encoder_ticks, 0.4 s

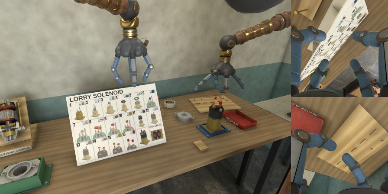R joints 45 86 -115 118 -106 71 -87, 553 -165 152, -1 0 -100, 96 -29 -1, 25, tips 0 -22 163, 145 0 158, 0 22 163, -145 0 158. L joints 78 98 -99 129 -90 78 -49, 505 384 319, 0 0 -100, -17 -99 0, 83, tips 0 51 179, 52 0 179, 0 -51 178, -52 0 179. Torso joints 457. Base. Camera -191 553 569, 86 -28 -43, -32 -95 -3
2563,3023,744,3388,846,2853,1059,25,0,-22,163,145,0,158,0,22,163,-145,0,158,2940,3159,922,3520,1025,2937,1488,83,0,51,179,52,0,179,0,-51,178,-52,0,179,457,0,0,2048

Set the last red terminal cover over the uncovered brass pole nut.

2589,2998,750,3219,880,2824,996,25,0,-22,163,146,0,157,0,22,163,-146,0,157,2940,3160,924,3520,1027,2938,1488,83,0,51,179,51,0,179,0,-51,178,-52,0,179,456,0,0,2048
